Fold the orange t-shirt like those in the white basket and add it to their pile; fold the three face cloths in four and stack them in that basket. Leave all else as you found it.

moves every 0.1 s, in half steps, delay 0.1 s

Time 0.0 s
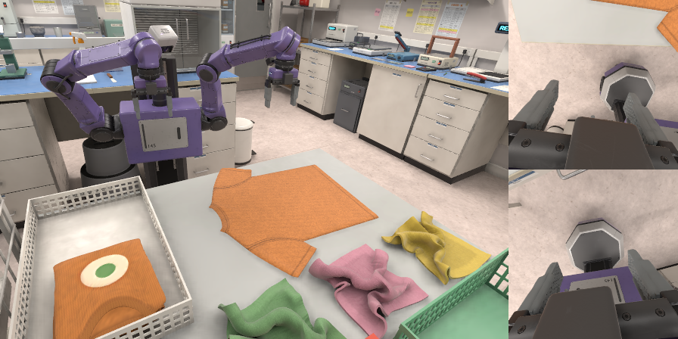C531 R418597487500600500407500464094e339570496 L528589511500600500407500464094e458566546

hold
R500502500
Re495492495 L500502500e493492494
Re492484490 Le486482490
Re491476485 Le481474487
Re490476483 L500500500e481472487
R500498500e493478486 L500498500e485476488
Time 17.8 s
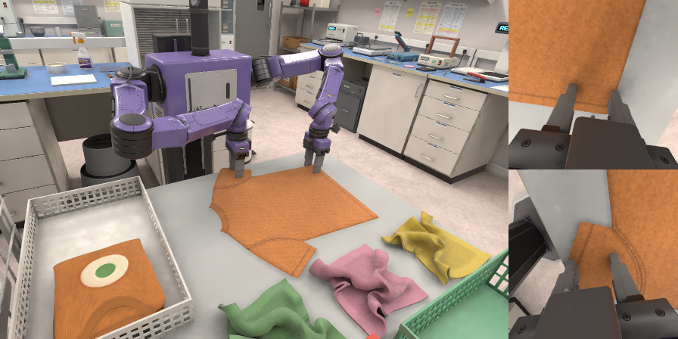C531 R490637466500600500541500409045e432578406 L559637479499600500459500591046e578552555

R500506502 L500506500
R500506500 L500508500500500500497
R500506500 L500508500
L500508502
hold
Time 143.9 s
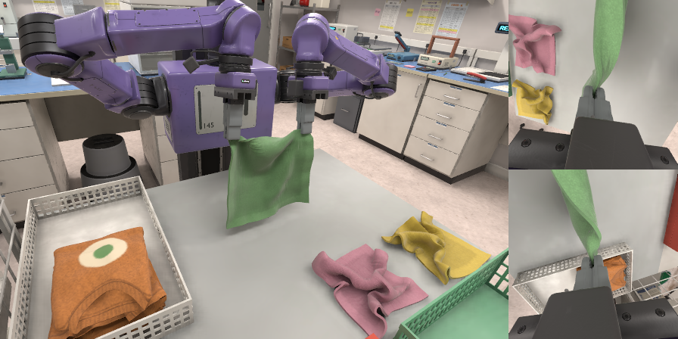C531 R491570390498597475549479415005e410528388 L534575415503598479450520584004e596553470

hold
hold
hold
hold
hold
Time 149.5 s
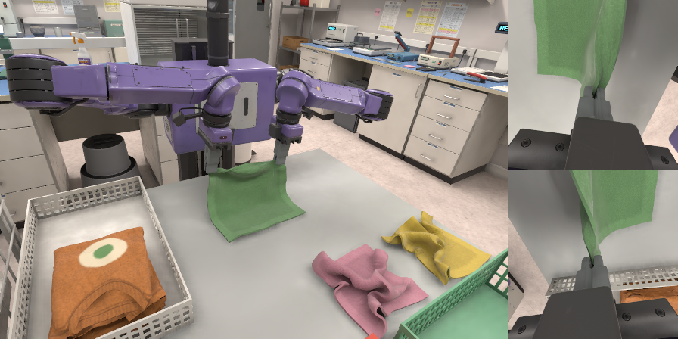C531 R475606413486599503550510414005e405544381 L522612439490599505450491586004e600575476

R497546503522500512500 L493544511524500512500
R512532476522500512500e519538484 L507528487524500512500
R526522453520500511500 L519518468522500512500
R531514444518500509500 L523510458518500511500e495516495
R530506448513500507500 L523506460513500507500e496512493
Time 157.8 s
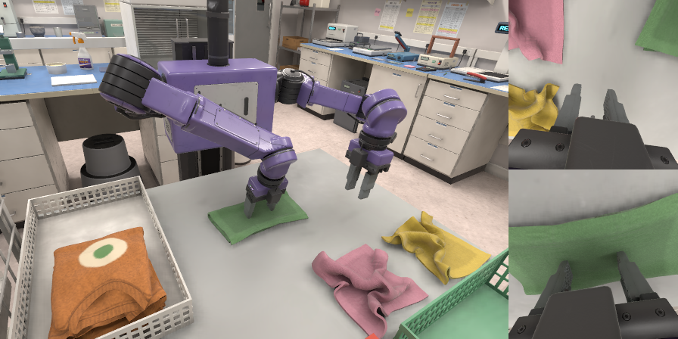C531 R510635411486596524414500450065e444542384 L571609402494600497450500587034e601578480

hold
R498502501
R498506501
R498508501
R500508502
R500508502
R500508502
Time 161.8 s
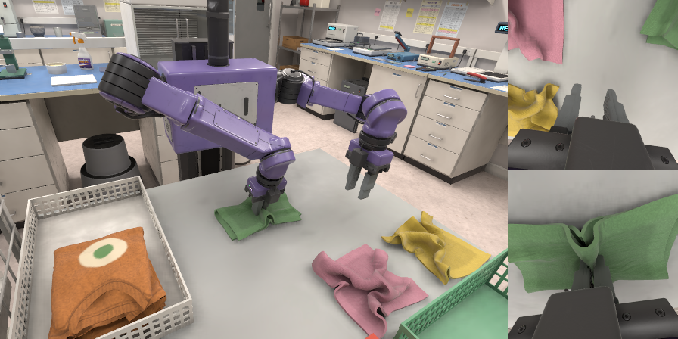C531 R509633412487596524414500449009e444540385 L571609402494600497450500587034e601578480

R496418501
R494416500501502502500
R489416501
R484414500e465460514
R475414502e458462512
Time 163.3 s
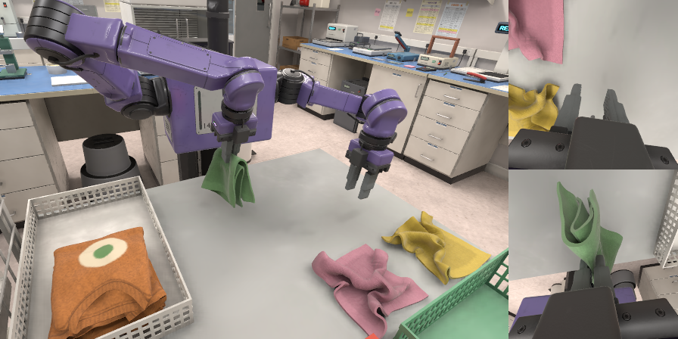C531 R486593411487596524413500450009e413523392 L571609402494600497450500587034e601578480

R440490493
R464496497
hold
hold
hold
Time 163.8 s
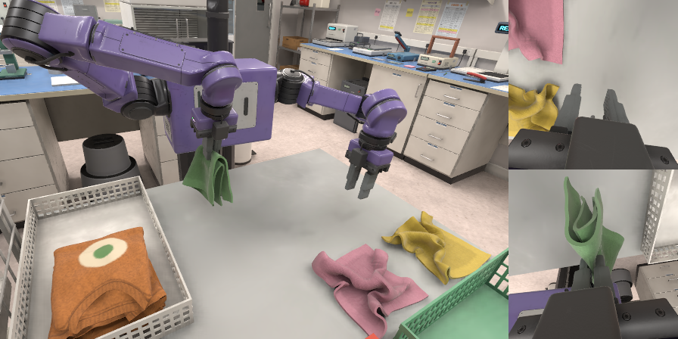C531 R476591409486596524413500450009e401523394 L571609402494600497450500587034e601578480

hold
hold
hold
hold
hold
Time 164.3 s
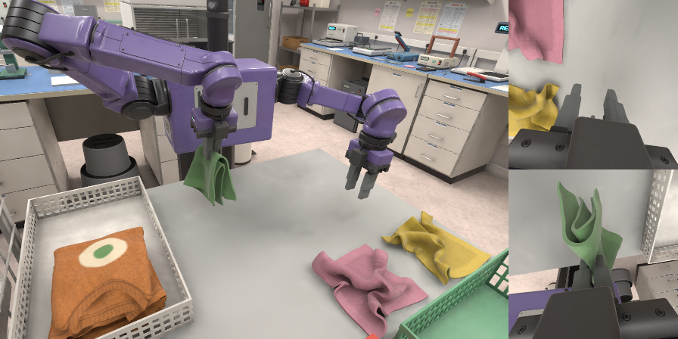C531 R476591409486596524413500450009e401523394 L571609402494600497450500587034e601578480

hold
hold
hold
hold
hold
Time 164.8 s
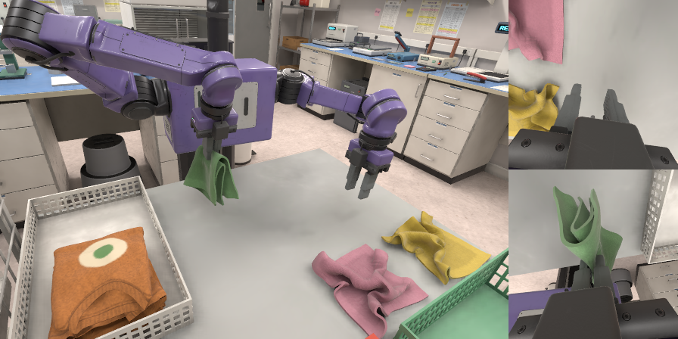C531 R476591409486596524413500450009e401523394 L571609402494600497450500587034e601578480

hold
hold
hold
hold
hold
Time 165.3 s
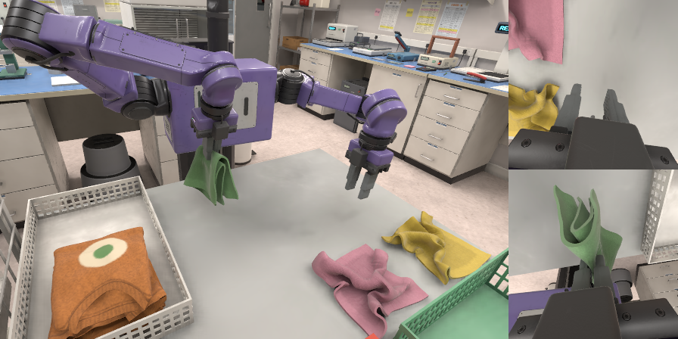C531 R476591409486596524413500450009e401523394 L571609402494600497450500587034e601578480

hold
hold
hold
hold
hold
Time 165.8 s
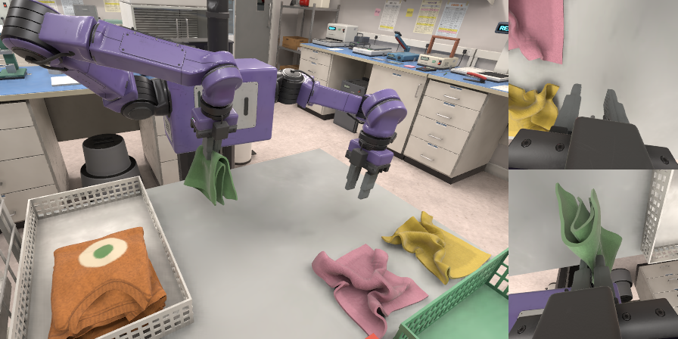C531 R476591409486596524413500450009e401523394 L571609402494600497450500587034e601578480

R485502500
R468504502500500498500
R448508503
R434510506e427530510
R427514504500498498500e420540513
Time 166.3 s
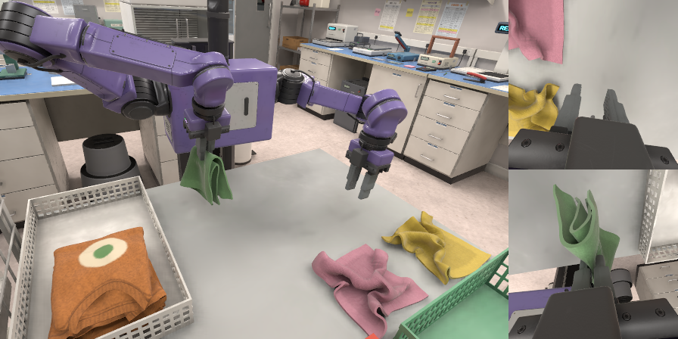C531 R470592410487596525413501450009e394526395 L571609402494600497450500587034e601578480

R425518501500498498500e418548514
R426520498
R427522494502500499500
R431524488503500497500
R433526487503500495500
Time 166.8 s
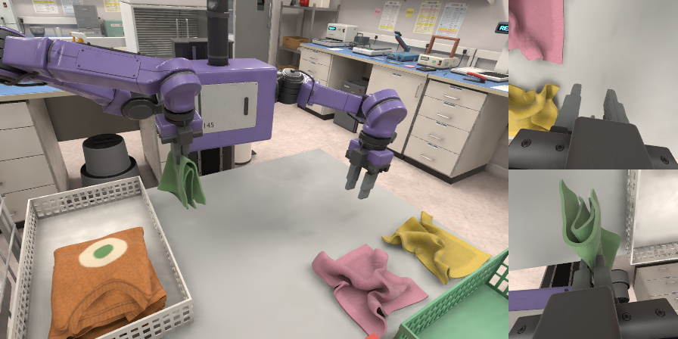C531 R456596409489596525413503450009e380534398 L571609402494600497450500587034e601578480

R436530486504500493500
R436534484504500493500
R439538482504500493500
R439542482504500493500
R439542480504500493500
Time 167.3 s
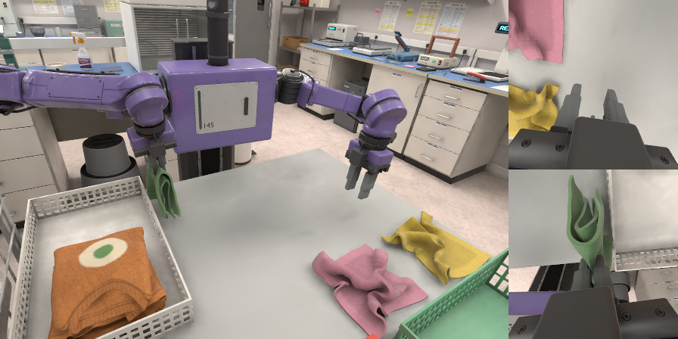C531 R441603405495596529414511450009e362557406 L571609402494600497450500587034e601578480

R439542480506498493500
R440540476506498493500
R440540474504500493500
R443542471504500493500
R446542470503500495500
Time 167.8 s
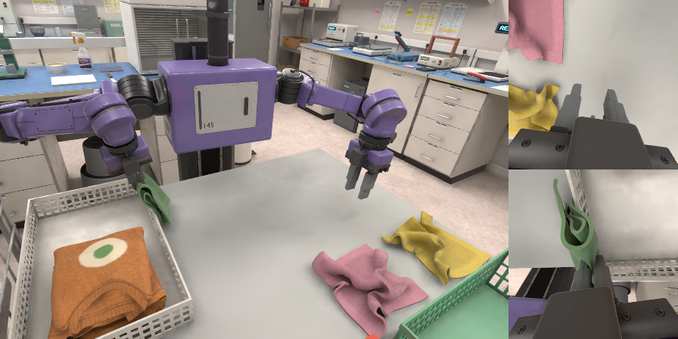C531 R430611401501595532415517451009e356577415 L571609402494600497450500587034e601578480

R454534472503500497500
R465526476503500497500e494520530
R479516486e496506517
R489508493
hold
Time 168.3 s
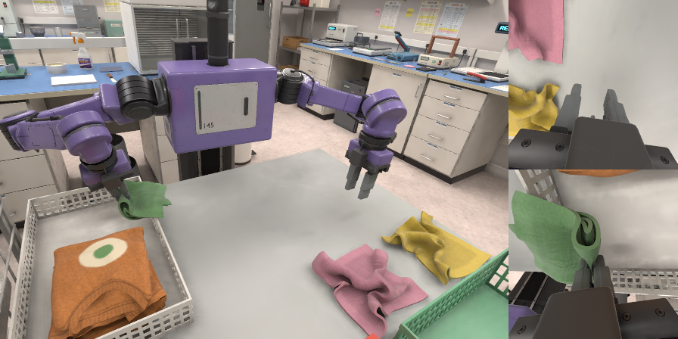C531 R423617396504594534415521451009e354586424 L571609402494600497450500587034e601579480

hold
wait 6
R495508497
R485518492500500498500
R477530486501500496500e498512522
R468536481503500495500e494512530
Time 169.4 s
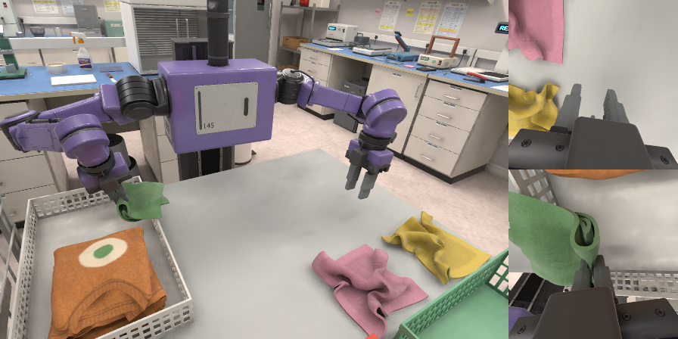C531 R421619395504594534416522451009e354588426 L571609402494600497450500587034e601579480

R462540480503500495500e494508531
R460540477503500495500e494508530
R458538477e495506526
R458538477501500496500e498510522
R456536476
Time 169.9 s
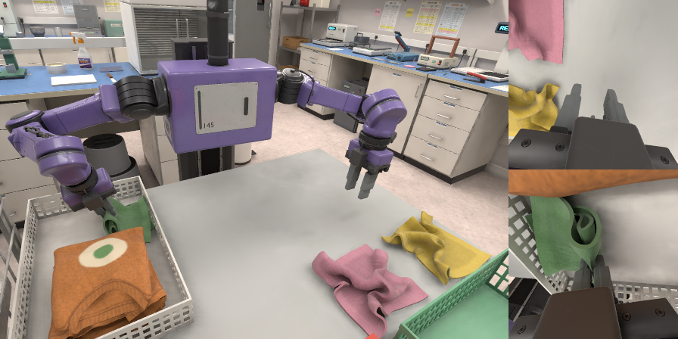C531 R413627390508593536417526451009e353590432 L571609402494600497450500587034e601578480

R456534476500500498500
R462528478e499504510
R471520484e499498506
R482512489500500500500e497494503
hold
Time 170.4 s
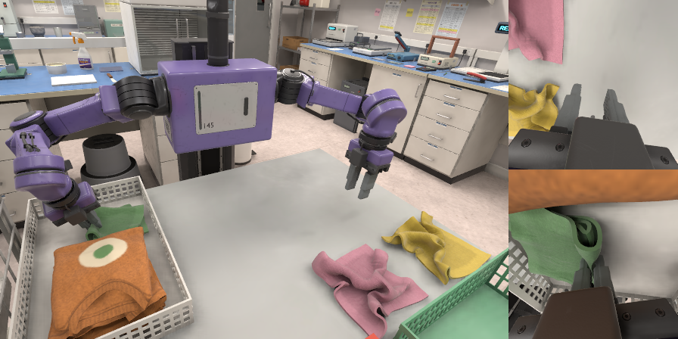C531 R406633386509592537417527451009e353591434 L571609402494600497450500587034e601579480

hold
R498502500
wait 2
R494500499499500504500
R490500498497500505500
R483500494496500509500
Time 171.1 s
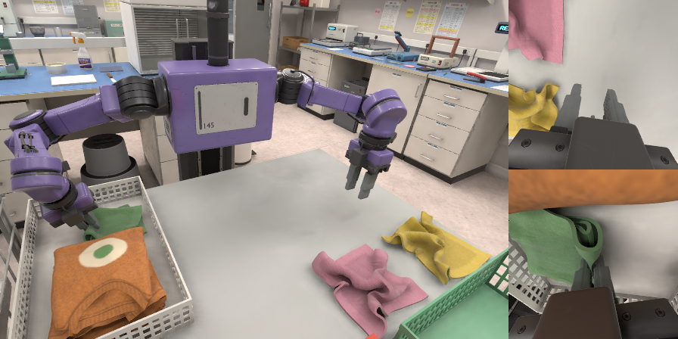C531 R405633386508593537417527452009e352590434 L571609402494600497450500587034e601579480

R479500493493500511500
R479500493495500511500
R485500496496500509528
R490498498
R494494499
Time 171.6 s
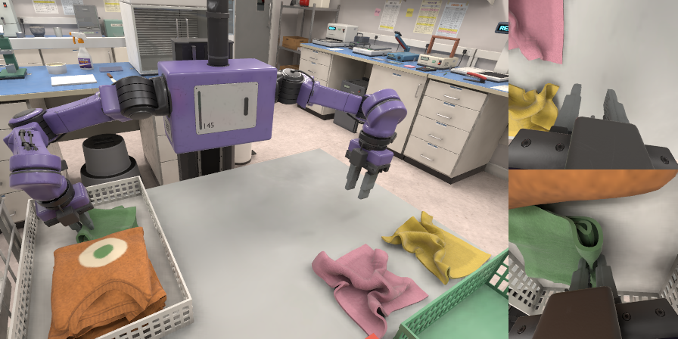C531 R401633385502594534415520451037e352589435 L571609402494600497450500587034e601579480

R498492500
hold
hold
hold
R501484494498500501500
R502468490495502503504
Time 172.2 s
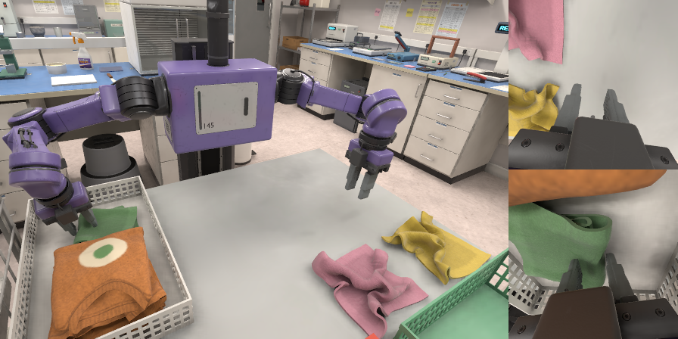C531 R401632385502594533415519451037e352589435 L571609402494600497450500587034e601578480

R506448485491502504500
R506438485490502506500
R511436490490500508500
R515438500491500510500
R529444509493500511500
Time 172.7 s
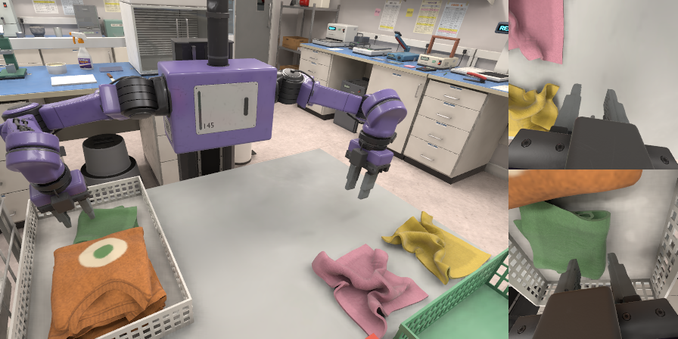C531 R402622382499596528414514451041e351583432 L571609402494600497450500587034e601578480

R543448519493500511500
R561454528493500513500
R570460534493500513500
R568472534495500511500
R555482528
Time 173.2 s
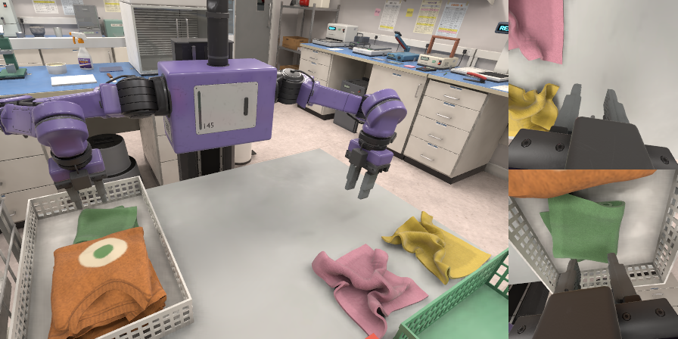C531 R413611387490597521413502450041e352574423 L571609402494600497450500587034e601578480

R534490519499500504500
hold
hold
hold
hold
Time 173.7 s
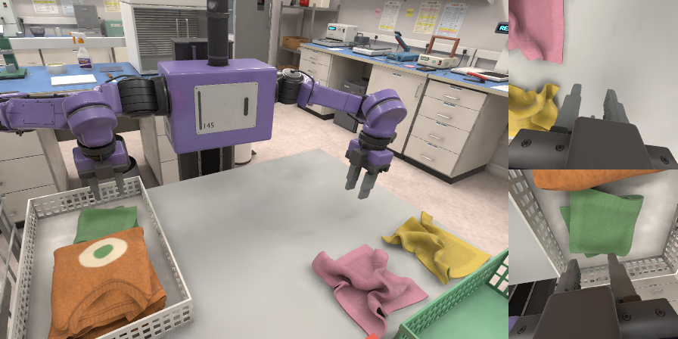C531 R418609390488597521413500450041e354572419 L571609402494600497450500587034e601578480

R500500498
R502500499 L499500498 B500500498
R504500499 L497500497 B500500495
R505500497 L493498494500502500500 B500500492
R505500495500498500500 L492498492 B500500490
R510500494 L492498490500504500500 B500500488
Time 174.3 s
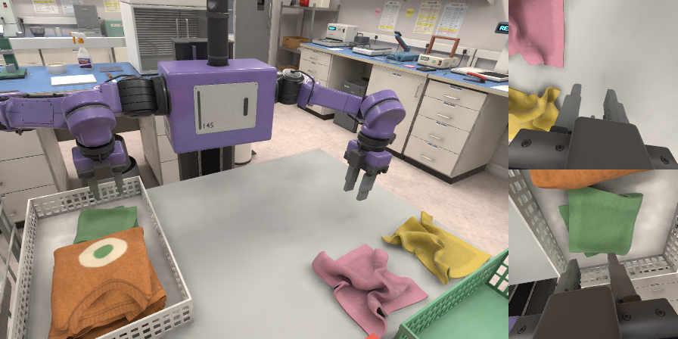C531 R417609390488597521413500451041e353572420 L569609400494600497452500588034e601578478

R514500493500496500500 L492500490 B500500486
R517500492500494500500 L492500492 B500500484
R519500488500494500500 L492500492500502500500 B500500483
R524500488500492500500 L491500494 B500500481
R528500487500492500500 L491500494500502500500 B500500479
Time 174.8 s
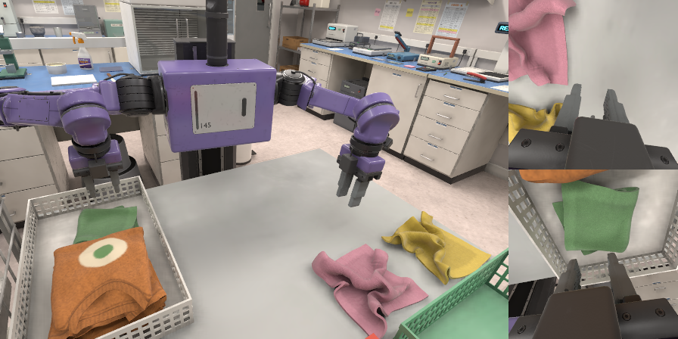C531 R415609392488597521412500453041e351569423 L561609392493600497459500591034e598578466

R529500485500492500500 L493500494500502500500 B500500478
R531500483499490498500 L493500494 B500500477
R536500482499490498500 B500500477
R537500478500490500500 L495500497498502500500 B500500476
R538500479500490500500 B500500476
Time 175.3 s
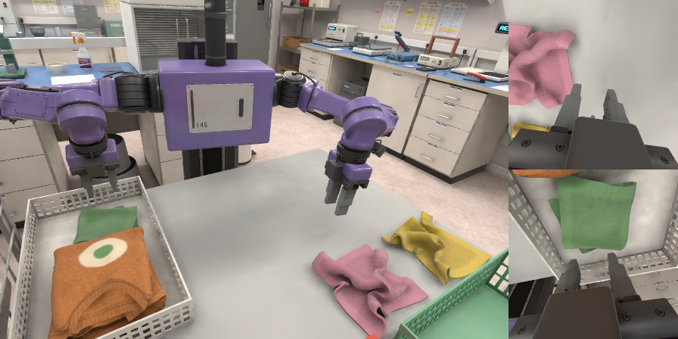C531 R413609393489597521411500454041e349565425 L551609383493600498468500595034e595578454

R538500479500488500500 B500500475
R540500479500488500500 B500500476
R540498479500488500500 B500500476
R541498477500488500500 B501500477
R541500477498488500500 L502500500 B501500478
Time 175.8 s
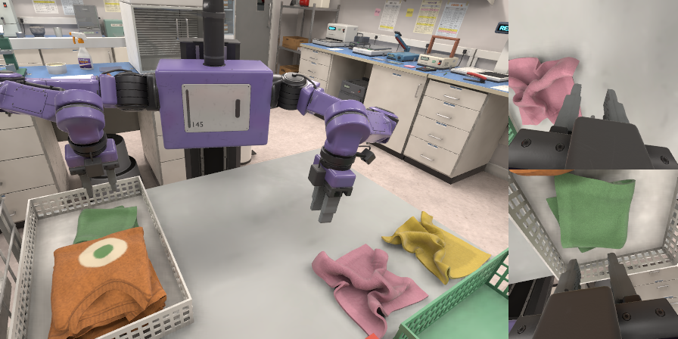C531 R413609393488597522411499455041e348561426 L541609376493600498477501597034e591578443

R539500477499488498500 L504500501 B500500479
R538500479499490498500 L505500503 B500500481
R536498482500490498500 L505498505500498500500 B500500483
R534500482500490500500 L507500504 B500500484
R531500483500490500500 L510502502 B500500486
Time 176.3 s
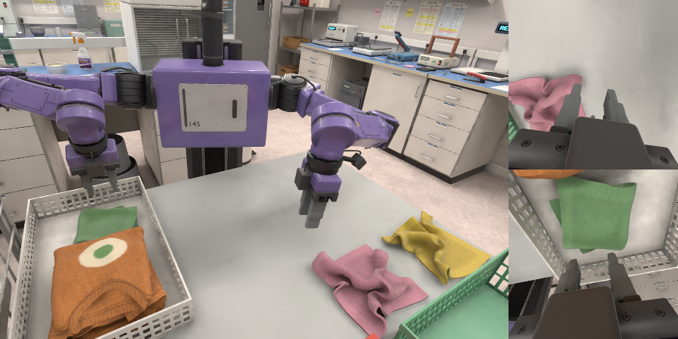C531 R414609392489597522411500454041e349557426 L534609372493600498483500599034e588578435

R527500484500492500500 L509500504500498500500 B500500488
R526500486500494500500 L511500507 B500500491
R521500489498494500500 L511498507500496500500 B500500493
R519500490498494500500 L511500507 B500500495
R515500491 L511500505
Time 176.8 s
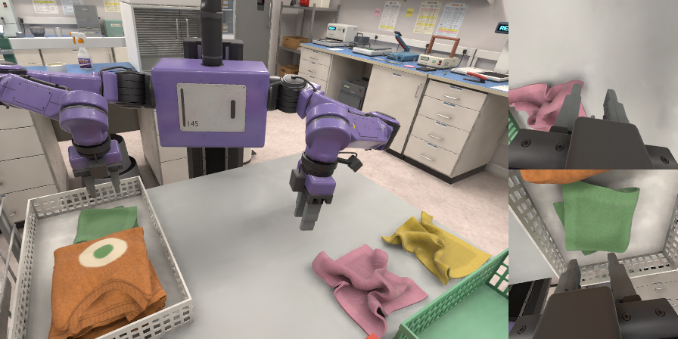C531 R416609391488597521412500453041e351556425 L532609371493600498485500599034e588578433

R512500495500496500500 L511500507500498500500e504506507
R509500496 L511500505
R507500496 L509500504500498500500
R505500497
hold
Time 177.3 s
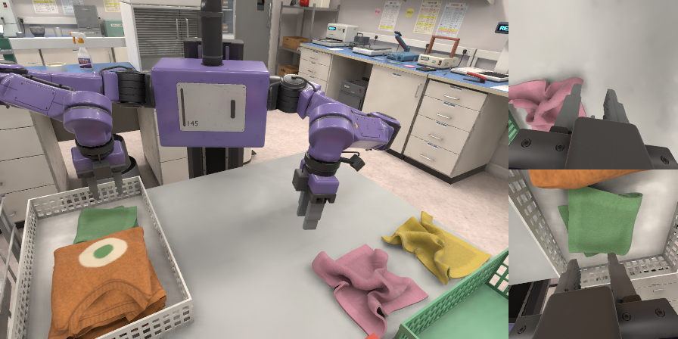C531 R418609390488597521413500451041e353555423 L534609372493600498484500599034e589579434

hold
R501500502500492498500
R503500505499484498500
R504500509497472495500
R505502512498464493500
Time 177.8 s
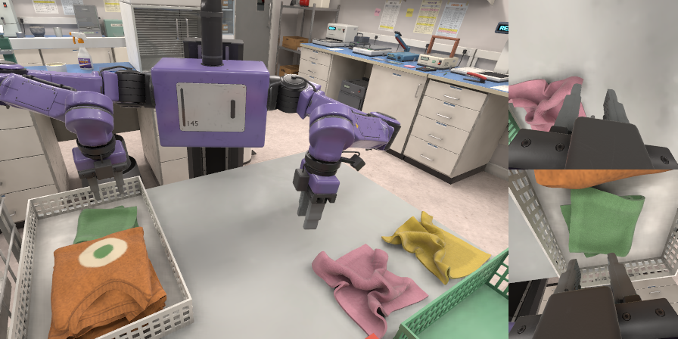C531 R418609391488597519417501444041e353555423 L534609372493600498483500599034e589579435

R505502512498458493500
R505502512498456493500
R505504512498456493500
R507504512498456491500
R507506512498456491500e492518506
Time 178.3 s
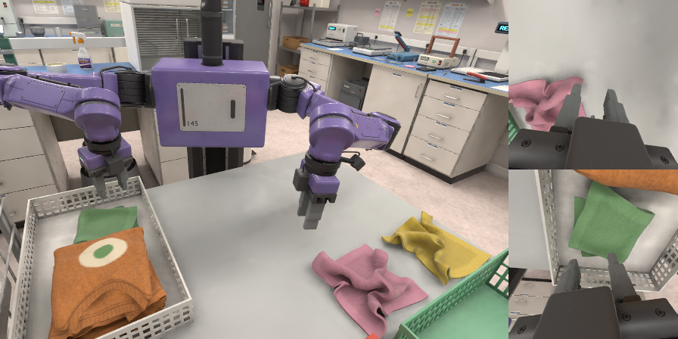C531 R419610393488598514435503424041e352556424 L534609372493600498483500599034e589579435

R507506512496456491497e492518508
R505508514496458493500e492520508
R505508514496458493500
R505510514498456493500
R505510512498456491500
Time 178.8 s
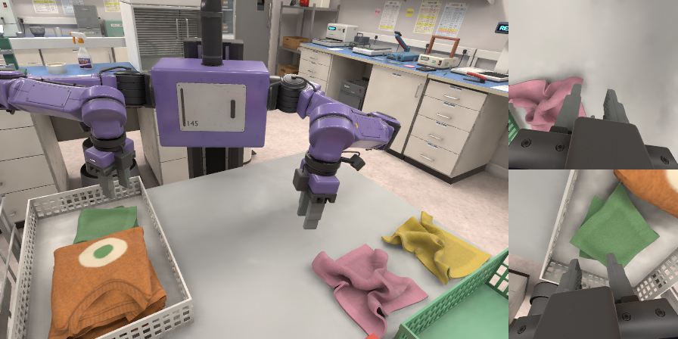C531 R420611396490599508462504407038e350560425 L534609372493600498483500599034e589579435

R505510512498456491500
R505510512498456493500
R507512512498456493500
R507512512498456493500
R505514512496456491500
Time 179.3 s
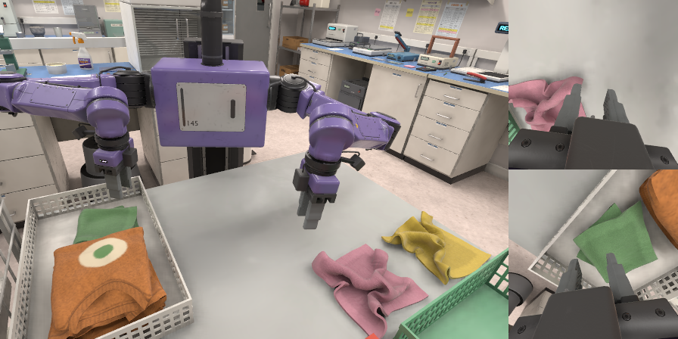C531 R422613398493600504494504400038e348562428 L534609372493600498483500599034e589579435

R505514514496456491500
R505516514498458491500
R505516512498458493500e491522512
R505518512498456493500e492518515
R503522511497456495500e493518513
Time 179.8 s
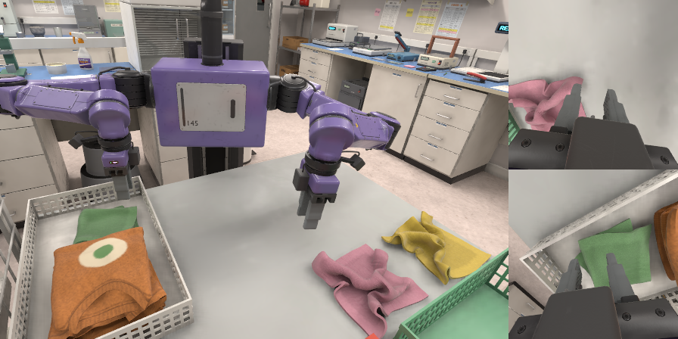C531 R423617401498600501525501403038e346565431 L534609372493600498483500599034e589579435

R503530513499456498500
R502540515500456498500
R502550515500456500500
R503556513500456500500
R501552511500464500500
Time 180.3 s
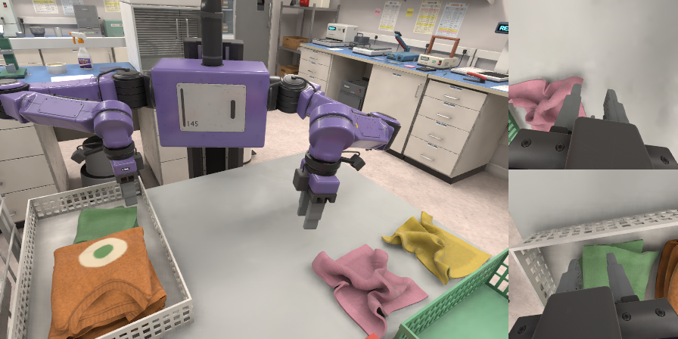C531 R423624403500600500555500416038e345569433 L534609372493600498483500599034e589579435

R502540509500472500500
R501524504500484500500
hold
hold
hold
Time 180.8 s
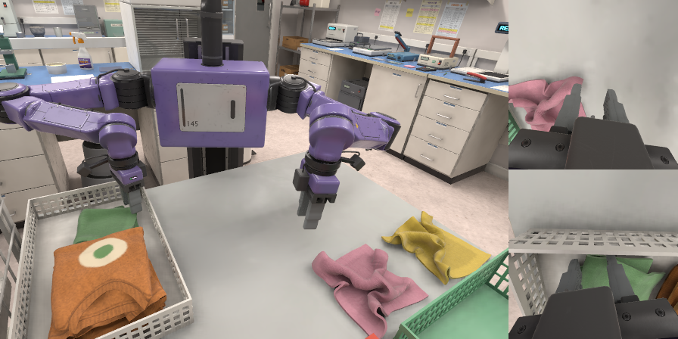C531 R424631405500600500567501426038e345572433 L534609372493600498483500599034e589579435

hold
R500504502500500498500
R498508501503500497500
R498514501505500495500
R496516501505500495500
R498516501505500495500
R498514501
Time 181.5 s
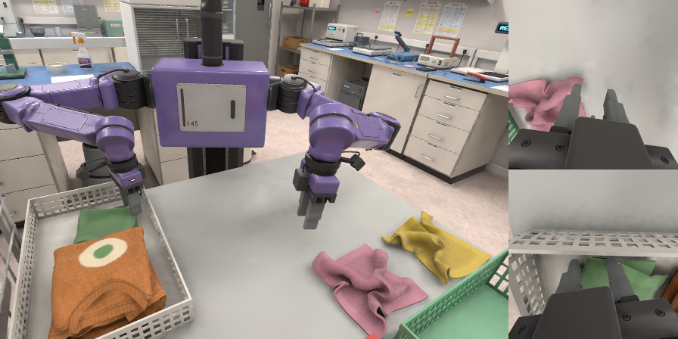C531 R423633405502600503567501426038e344572434 L534609372493600498483500599034e589579435

R500508500502500499500
R500504500
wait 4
R500502500
hold
hold
hold
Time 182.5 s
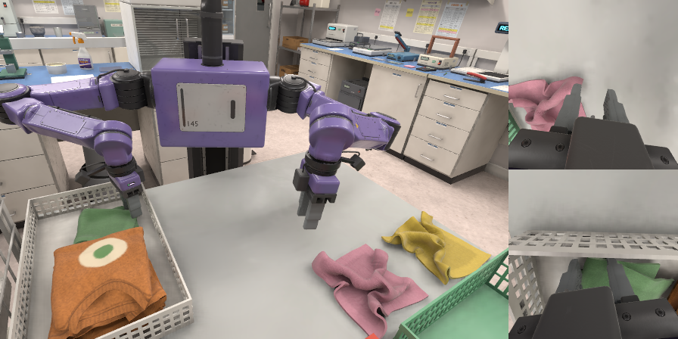C531 R423635405503600504567501426038e344573435 L534609372493600498483500599034e589579435

R500502500
R502502499
R505502497500500500492
R505502495
R506502493500500500490
R506502493
R505502495500500500490
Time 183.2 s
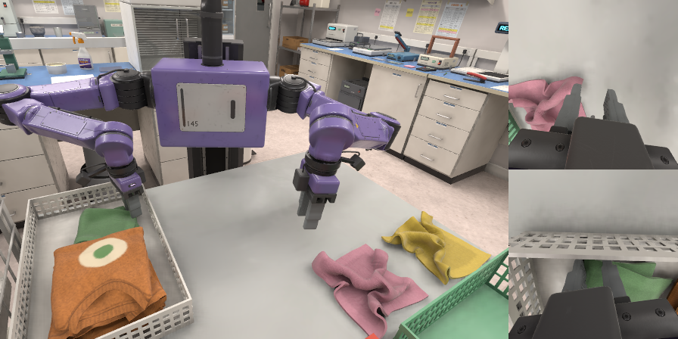C531 R424635404503600504567501426026e345573433 L534609372493600498483500599034e589579435

R503502495500500500490
R503502495500500500496
R503502495
R503502495500500500494
R503502497500500500494
